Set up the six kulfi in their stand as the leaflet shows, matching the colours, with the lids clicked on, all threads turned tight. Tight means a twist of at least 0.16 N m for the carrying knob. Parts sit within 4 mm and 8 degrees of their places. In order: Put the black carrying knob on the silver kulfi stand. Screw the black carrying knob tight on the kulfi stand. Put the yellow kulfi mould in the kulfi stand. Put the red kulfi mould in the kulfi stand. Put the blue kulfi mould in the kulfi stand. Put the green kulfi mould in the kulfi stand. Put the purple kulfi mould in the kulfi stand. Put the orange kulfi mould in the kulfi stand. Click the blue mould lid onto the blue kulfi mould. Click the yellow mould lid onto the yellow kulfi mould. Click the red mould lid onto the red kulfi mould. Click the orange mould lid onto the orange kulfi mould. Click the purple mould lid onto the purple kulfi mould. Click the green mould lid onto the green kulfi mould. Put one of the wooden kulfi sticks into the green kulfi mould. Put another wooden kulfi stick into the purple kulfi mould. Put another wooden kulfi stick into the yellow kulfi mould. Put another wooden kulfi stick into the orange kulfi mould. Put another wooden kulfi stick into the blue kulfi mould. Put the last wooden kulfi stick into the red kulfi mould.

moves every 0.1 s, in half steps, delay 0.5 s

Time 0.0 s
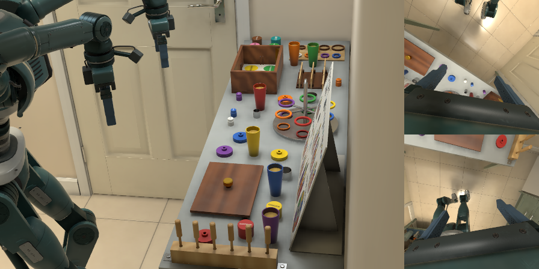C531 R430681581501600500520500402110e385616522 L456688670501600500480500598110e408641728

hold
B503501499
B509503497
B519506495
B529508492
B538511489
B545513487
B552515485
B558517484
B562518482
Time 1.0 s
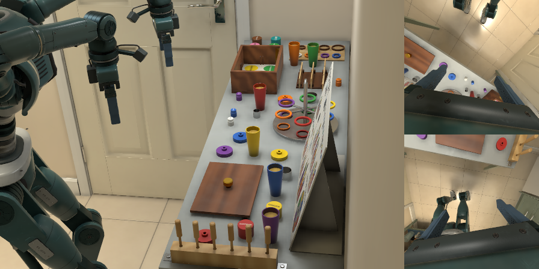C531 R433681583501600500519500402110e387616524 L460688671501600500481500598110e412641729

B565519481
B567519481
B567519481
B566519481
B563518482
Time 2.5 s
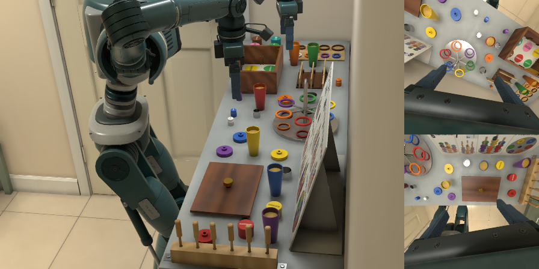C531 R508681604500600500501500400110e451616554 L549688686500600500499500600110e511641752

hold
hold
hold
hold
hold
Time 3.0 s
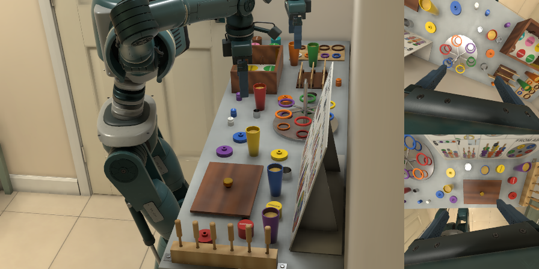C531 R511681605501600500500500400110e455616555 L554688686501600500500500600110e519641753

hold
R500500496500504500500
R501502489503508499500
R499504484505512498500
R499504479506516496500
R498506477508522497500e475526483
R498510477510524498500
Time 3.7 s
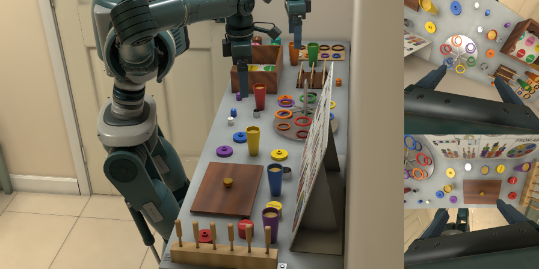C531 R511681605501600500500500400110e455616555 L554688686501600500500500600110e518641753

R498514477512526499500
R498520477513528500500
R498524481515528501500
R498528490516526503500e487564476
R500532500518526504500e495570478
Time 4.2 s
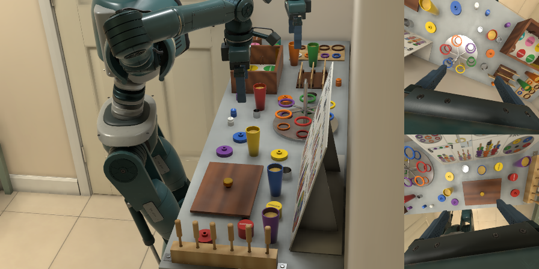C531 R511682600503600504487505401110e451622551 L554688686501600500500500600110e518641753

R505536509518524504500e503578479
R506538521517520506500e515580483
R507538532516516508500e528582487
R509536542515512510500e539574492
R511534552513508511500e549572499
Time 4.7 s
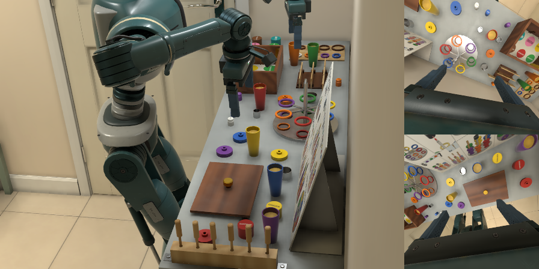C531 R510688595505598517464518409110e445636545 L554688686501600500500500600110e518641753

R511532559508504511500e562562505 Le500500500
R512528563505500509500e570550512
R512522568501496507500e576538517
R508520566497496507500e580526523
R506518561491494505500e580512528
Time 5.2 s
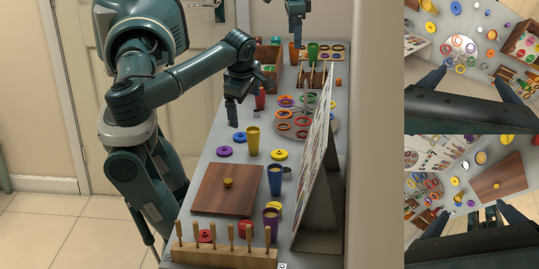C531 R512698602503595532447529420110e450657541 L554688686501600500500500600110e518641753

R503514557488494503500e577500529
R502512550487494500500e571492532
R502510541483494498500e568484535
R502510532481494498500e561476534
R503508526480494495500e555472533
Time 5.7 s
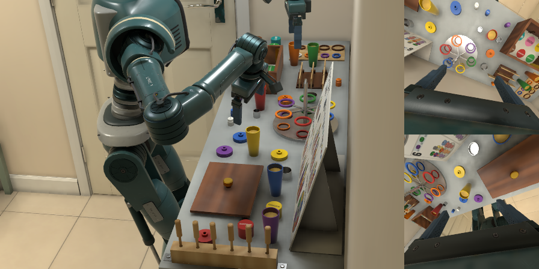C531 R515705618495594535445526421110e469669544 L554688686501600500499500600110e518641753

R504506520480496495500e549472532
R505504513483496494500e538470527
R505504509485498495500e529470523 Le501498498
R504504506487498494500e524474523
R504502502489500495500
